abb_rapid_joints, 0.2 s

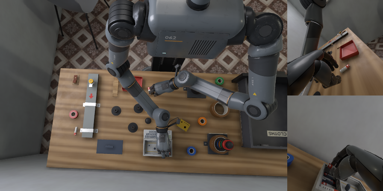R joints 6 16 -54 67 -81 -40 127, 521 -11 53, 55 15 -82, 84 -7 54, 8, tips 17 33 124, 24 58 124, 6 58 124, -14 43 56. L joints 52 27 -131 107 -42 -44 103, 169 -77 64, 6 -18 -98, -29 94 -18, 24, tips 17 -26 123, 25 -67 125, 6 -67 124, -13 -40 67. Torso joints 823. Base. Camera 449 -138 1129, -22 -1 -97, -5 100 0
T_ROB_R: MoveAbsJ [6.1,15.6,-54.2,66.8,-80.8,-40.3,126.7], vmax, fine, tool0;
T_ROB_R: g_MoveTo 8.2;
T_ROB_R: Set_thumb [17.0,33.0,123.6];
T_ROB_R: Set_index [24.5,57.7,124.5];
T_ROB_R: Set_middle [5.6,57.6,124.1];
T_ROB_R: Set_ring [-13.6,43.2,56.2];
T_ROB_L: MoveAbsJ [52.1,27.5,-131.1,107.3,-41.7,-43.5,102.7], vmax, fine, tool0;
T_ROB_L: g_MoveTo 24.3;
T_ROB_L: Set_thumb [17.1,-26.2,123.1];
T_ROB_L: Set_index [25.3,-67.1,124.6];
T_ROB_L: Set_middle [5.6,-67.0,124.3];
T_ROB_L: Set_ring [-13.1,-40.2,66.7];
Set_torso [822.8];
Set_base [0.0,0.0,0.0];

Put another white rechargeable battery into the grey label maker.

T_ROB_R: MoveAbsJ [6.5,15.7,-54.5,65.9,-81.4,-40.2,127.8], vmax, fine, tool0;
T_ROB_R: g_MoveTo 0.0;
T_ROB_R: Set_thumb [19.7,52.1,117.3];
T_ROB_R: Set_index [23.5,48.7,121.3];
T_ROB_R: Set_middle [5.6,50.0,120.7];
T_ROB_R: Set_ring [-13.5,43.2,56.1];
T_ROB_L: MoveAbsJ [52.1,27.4,-131.1,107.3,-41.7,-43.6,102.6], vmax, fine, tool0;
T_ROB_L: g_MoveTo 24.2;
T_ROB_L: Set_thumb [17.2,-26.3,123.1];
T_ROB_L: Set_index [25.4,-66.8,124.7];
T_ROB_L: Set_ring [-13.3,-40.0,66.6];
